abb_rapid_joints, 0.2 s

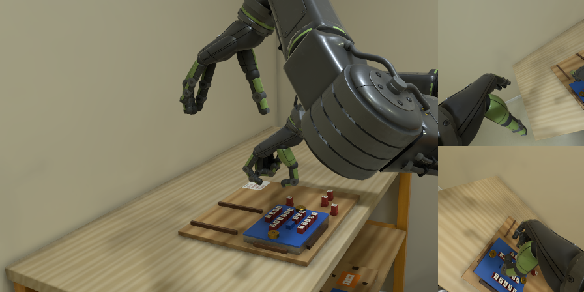R joints 92 12 -87 110 56 -96 94, 441 46 152, -1 1 -100, 100 2 -1, 24, tips 17 19 107, 16 74 108, 7 43 74, -10 40 66, -21 39 59. L joints 116 58 -73 109 -93 100 -130, 443 254 369, 0 0 -100, -100 0 0, 96, tips 15 12 123, 21 -106 124, 4 -106 125, -13 -107 122, -28 -104 102. Torso joints 423. Base. Camera 147 936 515, 40 -87 -27, -91 -41 -5
T_ROB_R: MoveAbsJ [92.1,12.1,-86.7,109.6,56.4,-95.8,93.8], vmax, fine, tool0;
T_ROB_R: g_MoveTo 24.4;
T_ROB_R: Set_thumb [16.6,19.4,106.7];
T_ROB_R: Set_index [16.3,74.4,108.1];
T_ROB_R: Set_middle [6.6,43.3,73.9];
T_ROB_R: Set_ring [-9.5,40.3,65.9];
T_ROB_R: Set_little [-21.0,39.4,59.3];
T_ROB_L: MoveAbsJ [116.0,57.6,-72.6,109.1,-93.0,99.6,-129.7], vmax, fine, tool0;
T_ROB_L: g_MoveTo 96.0;
T_ROB_L: Set_thumb [15.0,12.0,123.1];
T_ROB_L: Set_index [21.1,-105.6,124.2];
T_ROB_L: Set_middle [4.0,-106.2,125.3];
T_ROB_L: Set_ring [-12.6,-106.9,121.5];
T_ROB_L: Set_little [-28.2,-104.4,102.2];
Set_torso [422.8];
Set_base [0.0,0.0,0.0];

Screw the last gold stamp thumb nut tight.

Stop;
